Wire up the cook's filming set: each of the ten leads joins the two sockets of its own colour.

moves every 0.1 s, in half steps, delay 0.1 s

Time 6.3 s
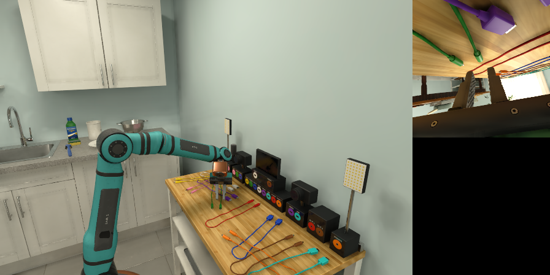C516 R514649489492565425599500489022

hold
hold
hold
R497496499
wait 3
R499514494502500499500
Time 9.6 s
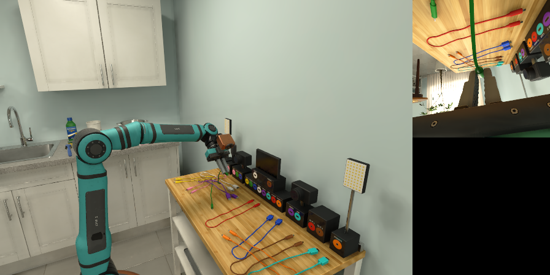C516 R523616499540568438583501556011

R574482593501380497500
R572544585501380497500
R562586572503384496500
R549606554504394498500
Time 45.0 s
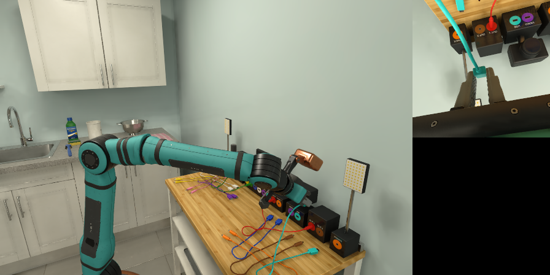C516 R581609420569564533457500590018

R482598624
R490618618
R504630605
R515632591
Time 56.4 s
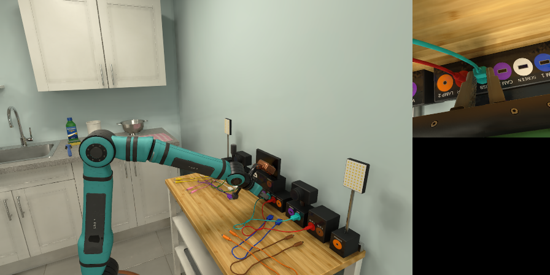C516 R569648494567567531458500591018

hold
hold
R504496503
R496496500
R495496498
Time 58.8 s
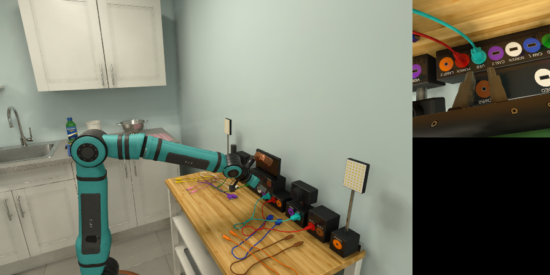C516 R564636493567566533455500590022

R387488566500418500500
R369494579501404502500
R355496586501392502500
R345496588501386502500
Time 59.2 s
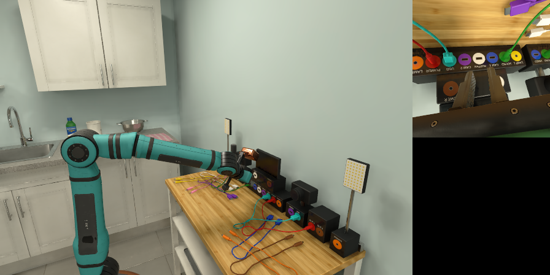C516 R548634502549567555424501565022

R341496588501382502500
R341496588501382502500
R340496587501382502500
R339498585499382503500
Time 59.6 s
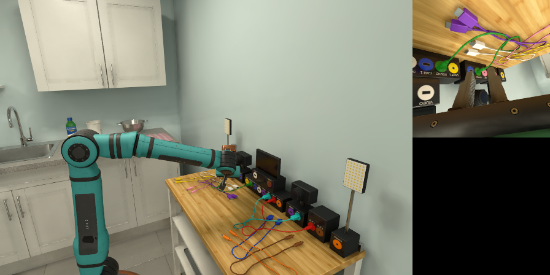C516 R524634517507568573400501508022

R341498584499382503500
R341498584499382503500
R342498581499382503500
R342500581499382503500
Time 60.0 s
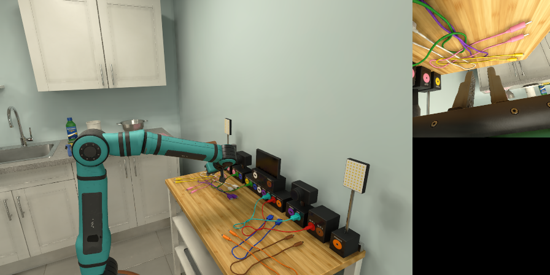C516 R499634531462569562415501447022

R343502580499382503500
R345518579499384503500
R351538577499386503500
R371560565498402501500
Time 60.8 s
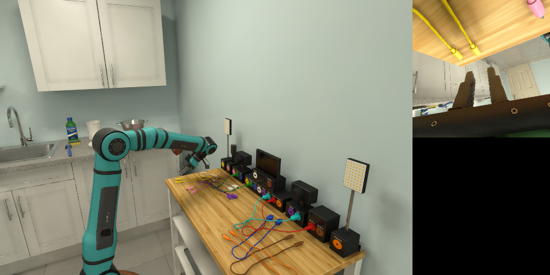C516 R457645555428569492511500401022

hold
hold
hold
hold
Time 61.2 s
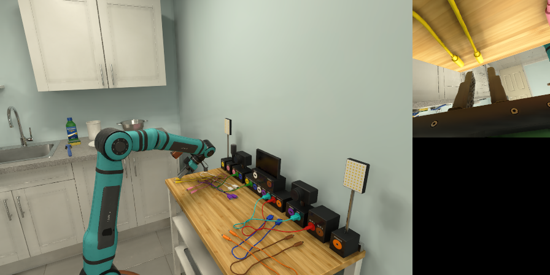C516 R456649555428569489515499401022

hold
hold
R501498497
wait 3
R495514498
R489528496501498502500
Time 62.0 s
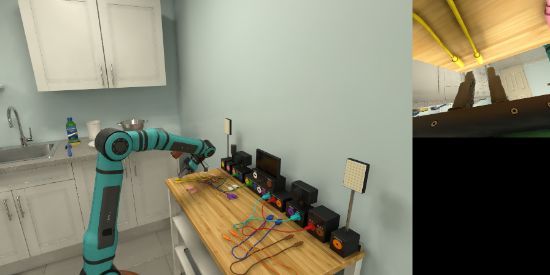C516 R456649555428569489515499401022

R487536495
R487536495
R491526495
R495516498
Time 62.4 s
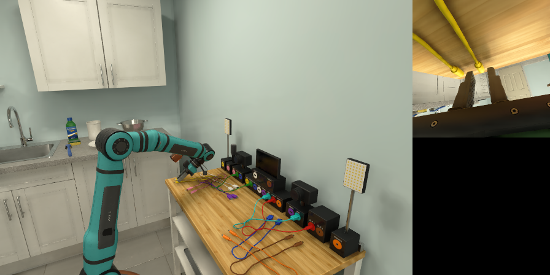C516 R454655555428568488516500401022

hold
hold
hold
R499498498500498500478
hold
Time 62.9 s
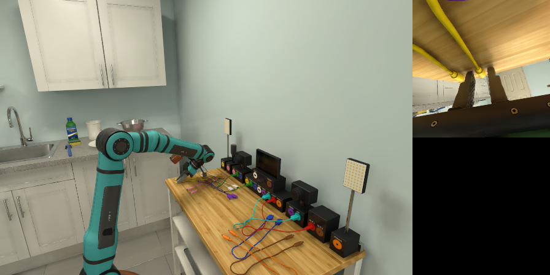C516 R454656555428568488516500401022

hold
hold
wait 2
R499476498502500495500
R499450498504502489500
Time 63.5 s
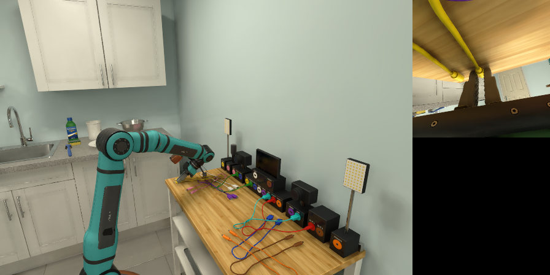C516 R454656555428568488517500401011

R500420500505506482500
R504404503503512479500
R519416517502534481500
R537438531500560487500
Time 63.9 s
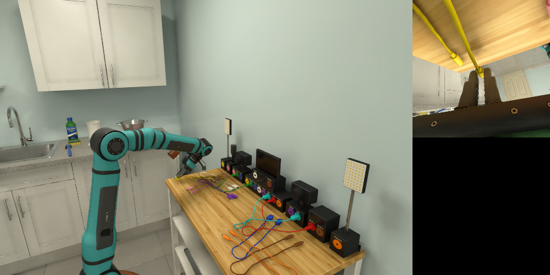C516 R454647555433574490514500401011

R555466545501586493500
R566484553501602497500
R571492555502610499500
R574496557502614499500
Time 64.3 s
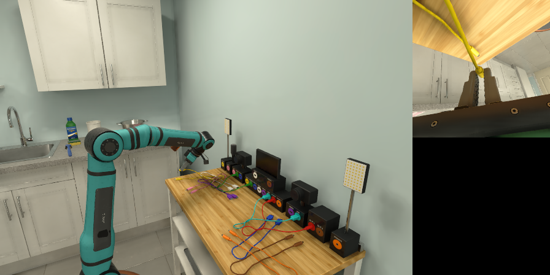C516 R462639561439578515475499403011

R576498556502614499500
R579498557502616499500
R578498556502616499500
R580498555501616497500
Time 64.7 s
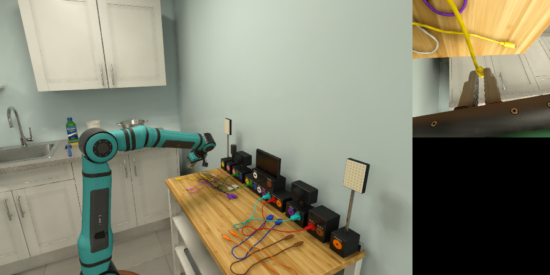C516 R474639570459578548423499436011

R579498553501614497500
R578498551501612497500
R574498547503606496500
R567496543503598496500
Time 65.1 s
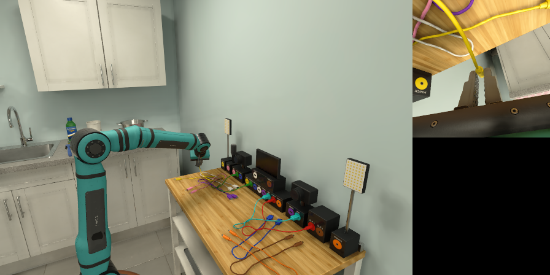C516 R487639579495579562400498495011

R561496539501590497500
R555496536501582497500
R552496535501578497500
R551498533501576497500
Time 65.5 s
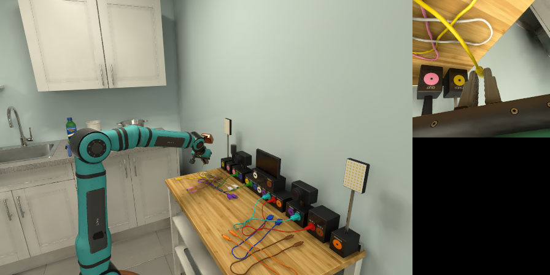C516 R498639585527579556411499545011

R551500533501576497500
R556508533504572494500
R561522535506568488500
R560532533507554483500
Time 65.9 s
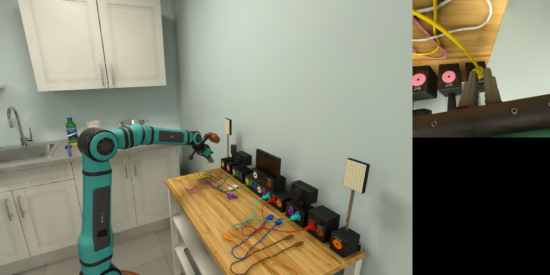C516 R507640590548578540437499578011

R553544528508534480500
R538542519509516482500
R523532511507506488500
R511518504505502493500
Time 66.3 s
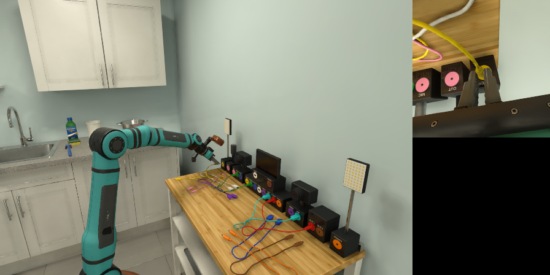C516 R516646595563572530457500590011

hold
R502500499
hold
hold
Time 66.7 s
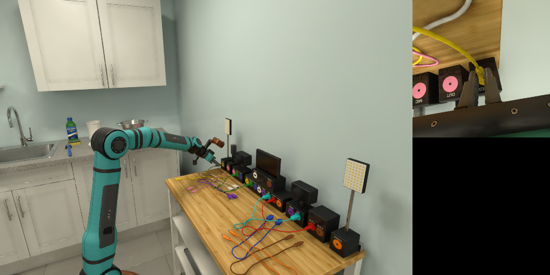C516 R517649596566569531458499591011

R504496500499500498500
R510496502
R514496506
R517496507
R517496507
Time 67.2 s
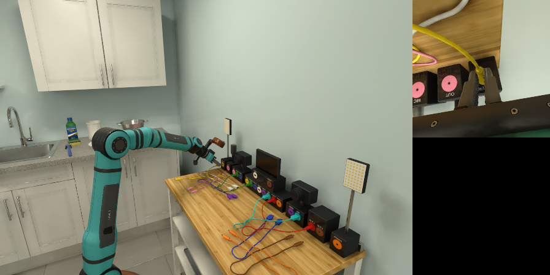C516 R519649597566569531458500591011

R519496507
R524498508
R525498510501500497500
R524498508
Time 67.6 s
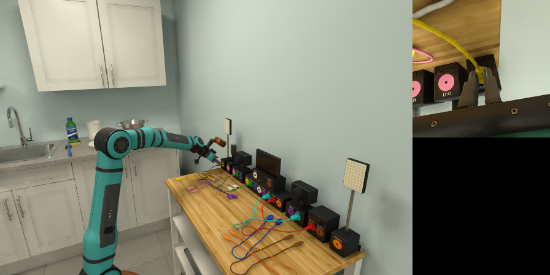C516 R520648598565570530458500591011

hold
hold
R506498499
R497498495
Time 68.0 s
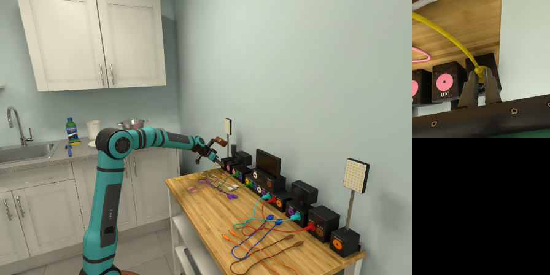C516 R521648598565570530458500591011

R495498494
hold
hold
hold
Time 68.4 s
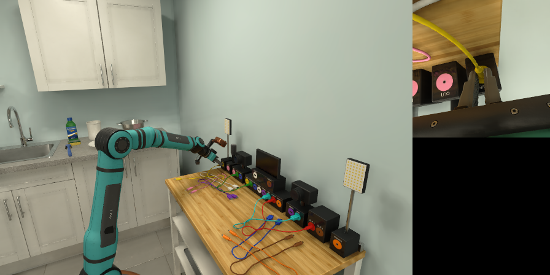C516 R521648598566568531457500590011

R500498496500500500510
R501498497498500501508
hold
hold
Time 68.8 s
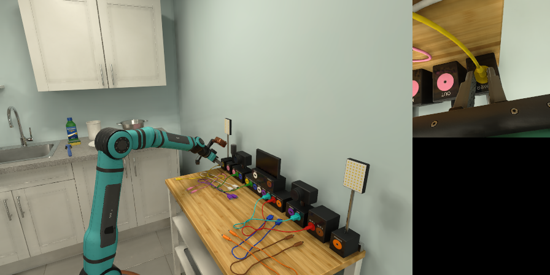C516 R521648598566568531457500590019

hold
hold
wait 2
R492482493
R483466488
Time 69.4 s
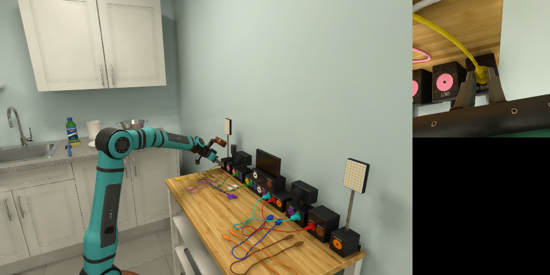C516 R521648598566569531457501590019

R474448484
R472444478502504499510
R483454460502518499500
R496468437502534499500
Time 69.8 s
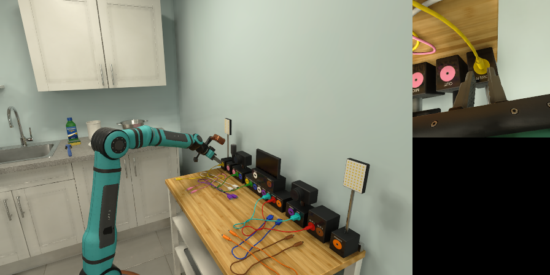C516 R518642596566569531458500591029

R516484401501560497500
R528492369501582497500
R536494345500600496500
R539496332498606496500
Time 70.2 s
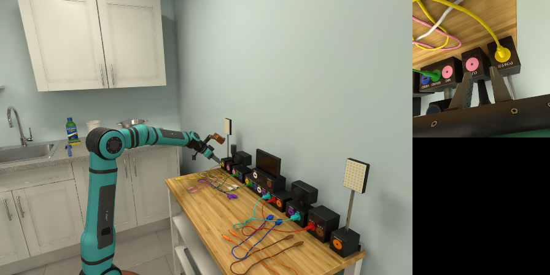C516 R519639583572568513483500599029

R539498328498610496500
R537502329498610496500
R534514332496610495500
R532530342496604497500
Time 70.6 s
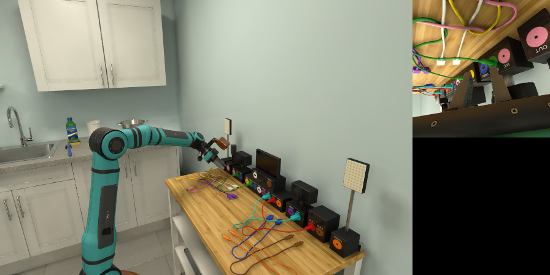C516 R524639557568567471541499591029

R527544372495584498500
R517548407496562500500
R509540445496536500500
R502528472
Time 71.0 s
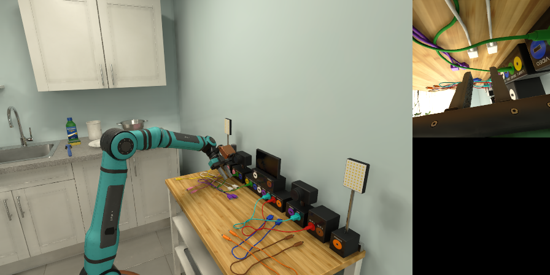C516 R529645535547566441579499561029

R499514489
hold
hold
hold
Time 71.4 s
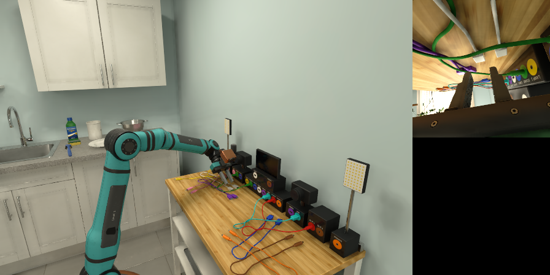C516 R529649532542565436584500555029

hold
R502514495
R505528493
R508538489
R506536490
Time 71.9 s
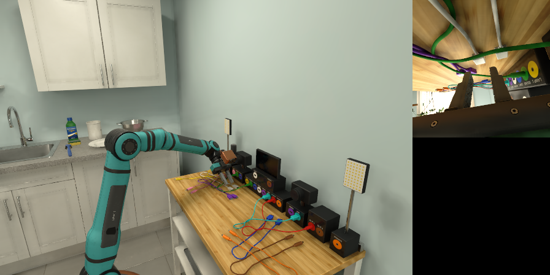C516 R529651531542565436584500555029

R505528491
R502518495
hold
hold
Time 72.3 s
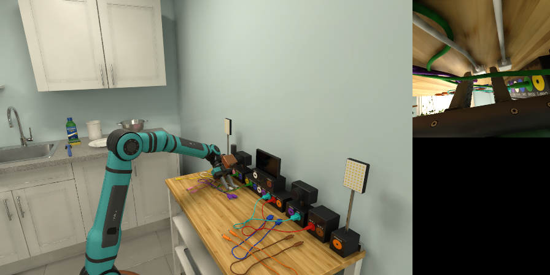C516 R530656530542565436584500555029

hold
R499498498500500500481
hold
hold
